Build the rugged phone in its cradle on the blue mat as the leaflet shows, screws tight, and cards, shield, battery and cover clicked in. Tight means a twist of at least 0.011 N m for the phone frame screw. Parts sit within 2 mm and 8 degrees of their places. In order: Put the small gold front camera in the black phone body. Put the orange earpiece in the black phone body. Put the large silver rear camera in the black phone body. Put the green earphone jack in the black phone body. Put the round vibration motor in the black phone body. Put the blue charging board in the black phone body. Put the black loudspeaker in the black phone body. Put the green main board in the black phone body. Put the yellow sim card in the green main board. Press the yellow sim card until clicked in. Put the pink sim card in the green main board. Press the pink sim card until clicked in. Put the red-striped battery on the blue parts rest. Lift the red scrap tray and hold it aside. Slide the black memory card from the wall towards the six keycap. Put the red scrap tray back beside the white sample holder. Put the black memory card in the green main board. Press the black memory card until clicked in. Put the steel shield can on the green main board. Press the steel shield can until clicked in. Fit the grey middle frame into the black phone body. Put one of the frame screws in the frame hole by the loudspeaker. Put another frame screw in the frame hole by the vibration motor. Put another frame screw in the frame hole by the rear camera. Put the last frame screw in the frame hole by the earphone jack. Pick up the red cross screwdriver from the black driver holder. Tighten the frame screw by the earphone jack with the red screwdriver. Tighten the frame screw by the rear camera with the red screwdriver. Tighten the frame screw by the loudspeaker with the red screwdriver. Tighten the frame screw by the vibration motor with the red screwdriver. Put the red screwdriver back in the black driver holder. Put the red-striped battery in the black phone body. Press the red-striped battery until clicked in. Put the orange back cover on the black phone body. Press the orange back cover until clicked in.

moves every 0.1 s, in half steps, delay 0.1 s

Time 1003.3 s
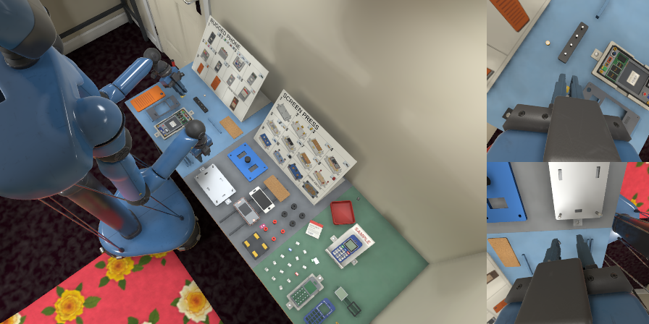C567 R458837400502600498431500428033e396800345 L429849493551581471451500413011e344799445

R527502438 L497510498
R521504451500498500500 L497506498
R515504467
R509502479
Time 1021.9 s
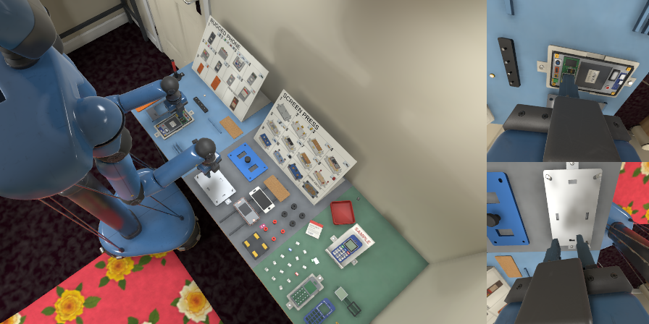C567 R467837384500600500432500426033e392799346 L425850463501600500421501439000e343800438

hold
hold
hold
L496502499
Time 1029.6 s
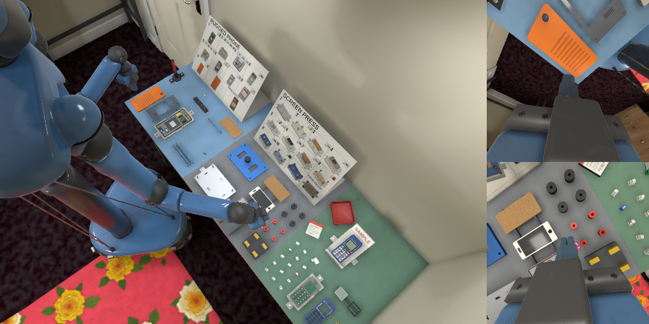C567 R526842334548586516532500405001e416796344 L371836492500600500464500407000e316799429

R498540499502496497500
R496524499
R497514498
R497506498
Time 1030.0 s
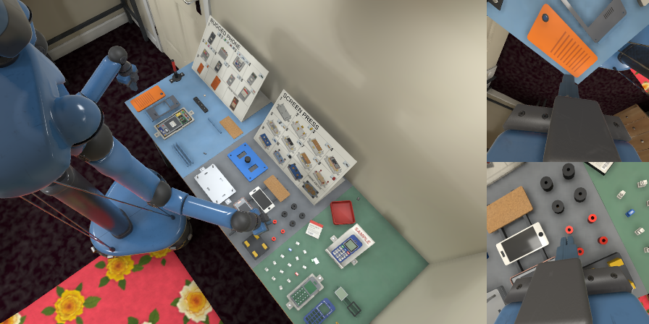C567 R528851333550585519536500407001e417795342 L371836492500600500464500407000e316799429

hold
hold
hold
hold
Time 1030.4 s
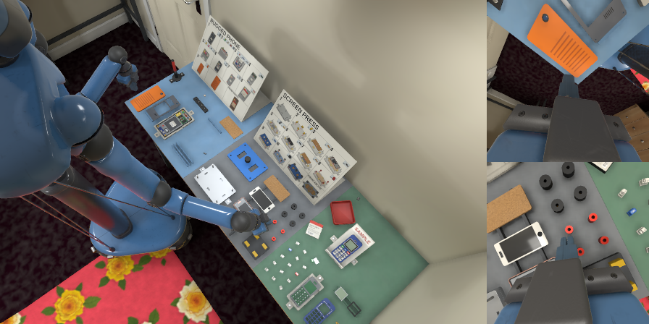C567 R527852333550585519536500407001e417795342 L371836492500600500464500407000e316799429

hold
R496500499
hold
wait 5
R498504496
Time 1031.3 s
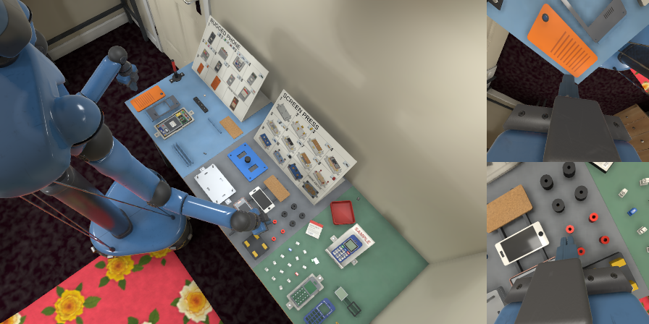C567 R527851333550585519536500407001e417795343 L371836492500600500464500407000e316799429

R498508496
R498514496
R499518497
R498516496
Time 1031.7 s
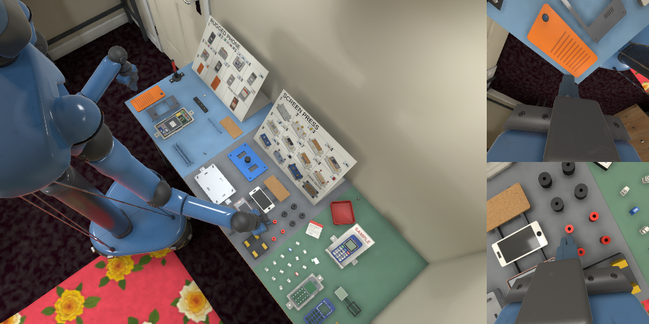C567 R527854333550585519536500407001e417795342 L371836492500600500464500407000e316799429

R498510496
hold
hold
hold
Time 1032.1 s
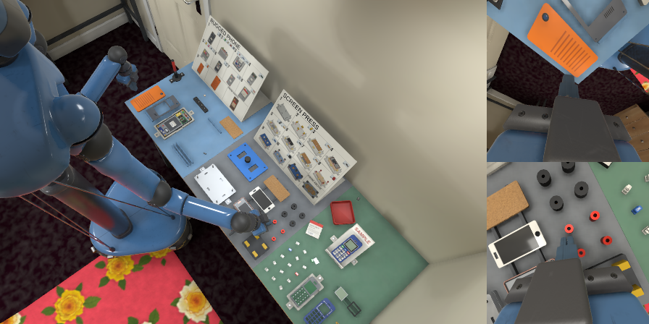C567 R528855333550585519536500407001e418795342 L370836492500600500464500407000e316799429

R492508494
R486508493
R473508489
R466508487
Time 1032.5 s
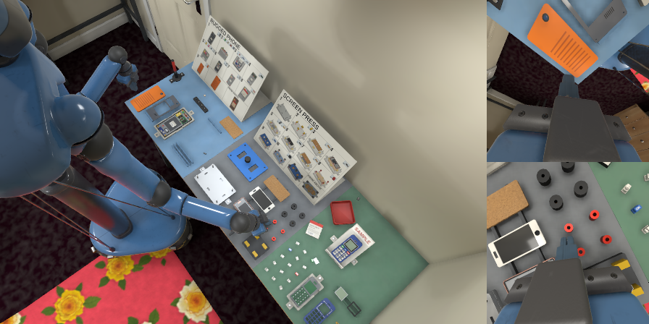C567 R527855333550584519536500407001e417795342 L371836492500600500464500407000e316799429

R461508486
R460508485
R461508483
R461508483
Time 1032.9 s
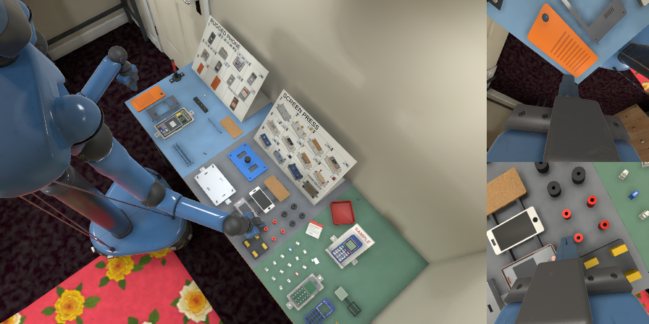C567 R520855330551584519536500407001e412797343 L371836492500600500464500407000e316799429

R460508485
R460508485
R460508485499498504500
R461508483499496504500
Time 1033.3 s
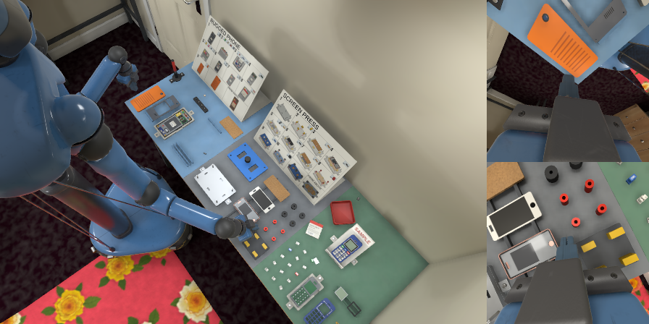C567 R513855328551584519536499407001e406798344 L371836492500600500464500407000e316799429

R461508486501490503500
R461508486501482503500
R460508485499478504500
R460508485499478504500
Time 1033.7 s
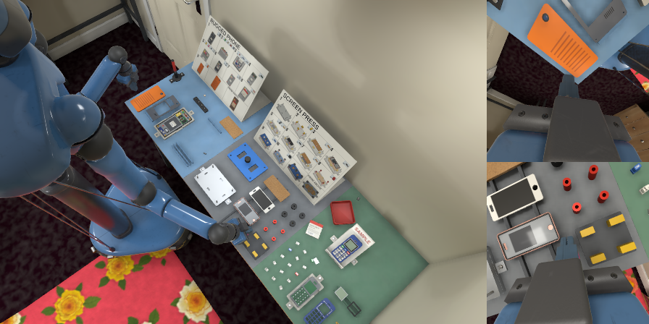C567 R506855325549584524545499411001e403799344 L371836492500600500464500407000e316799429

R461508483501478503500
R462508482501478503500
R463508480499482504500
R466508479497490505500
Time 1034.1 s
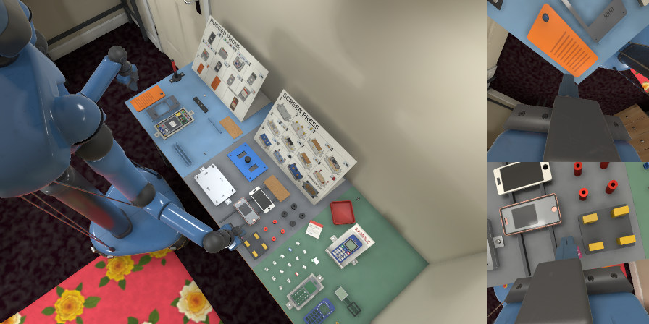C567 R500855322544584532559500419001e402799343 L371836492500600500464500407000e316799429

R473508482498496503500
R480508487501498503500
R487508491
hold
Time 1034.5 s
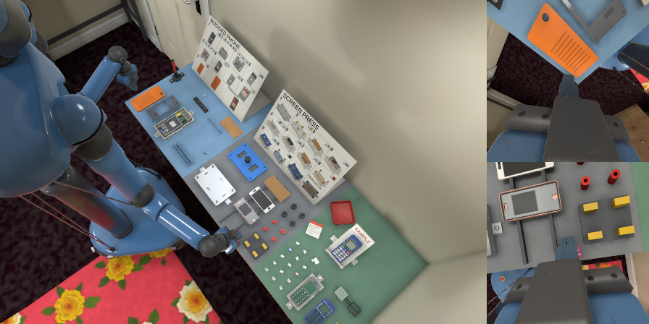C567 R496855320542584533562499421001e401799343 L371836492500600500464500407000e316799429

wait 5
R497508498
R500506500
R502500501
R502494501
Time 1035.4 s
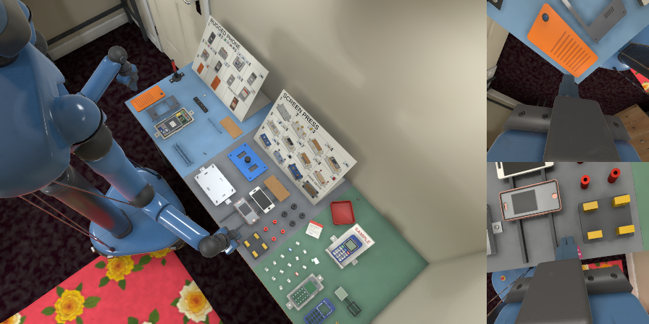C567 R496855320542585533562500421001e401799343 L371836492500600500463500407000e316799429

hold
R497498498
hold
hold
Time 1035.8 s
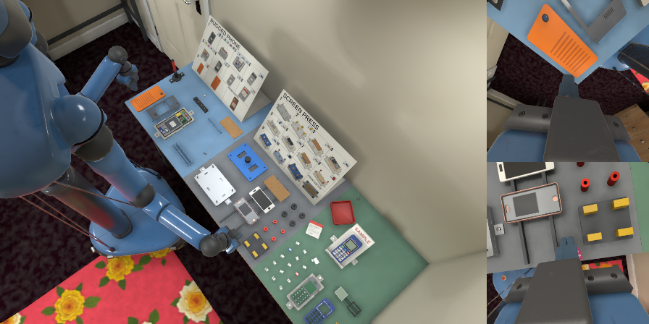C567 R496854320542585533562500421001e401799343 L371836492500600500464500407000e316799429

hold
hold
hold
R498504496
hold
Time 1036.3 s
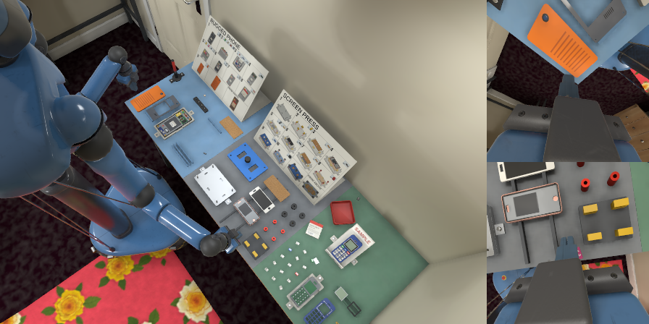C567 R496854320542585533562500421001e401799343 L371836492500600500464500407000e316799429

hold
hold
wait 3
R499500497501500498506
R499498497502500497500
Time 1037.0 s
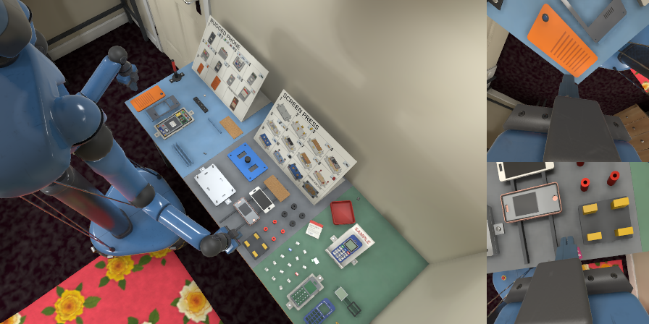C567 R496854320542585533562500421001e401799343 L371836492500600500464500407000e316799429

R502498494502500497500
R505498489503500495500
R508498488505502496500
R508500488505502496500
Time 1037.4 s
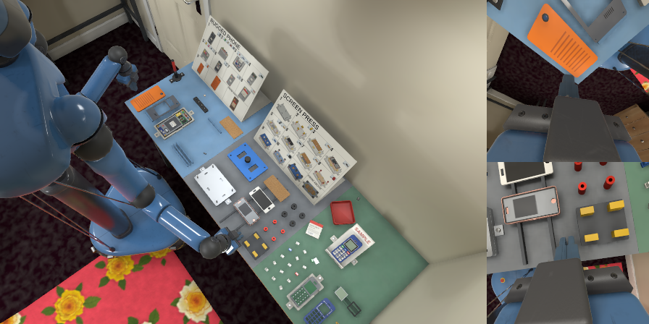C567 R497853319544583534562500421004e402799342 L371836492500600500464500407000e316799429

R507502490502500497500
R502502494502500497500
R499500497
hold
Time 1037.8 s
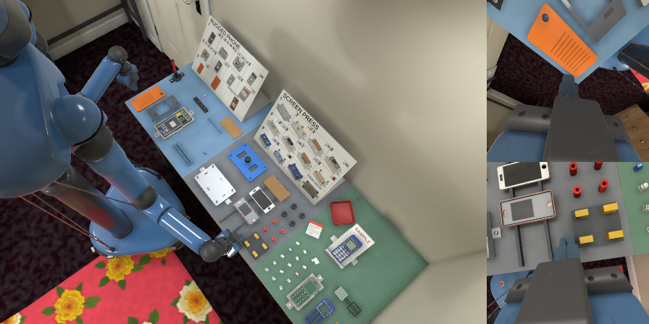C567 R499853318547581536561500421004e403798341 L371836492500600500464500407000e316799429

hold
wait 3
R497506498
R497512498
R497514498500498500500
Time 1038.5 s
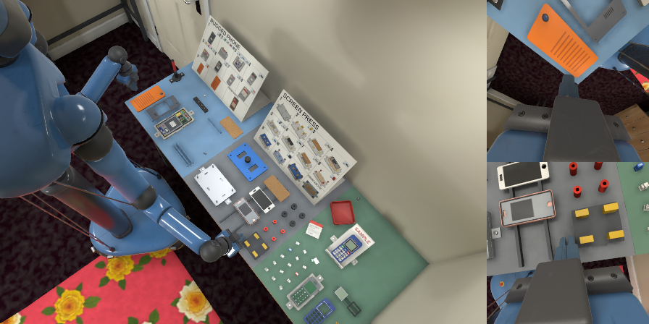C567 R499854318547581536561500421004e403798341 L371836492500600500464500407000e316799429

R498512496
hold
hold
hold
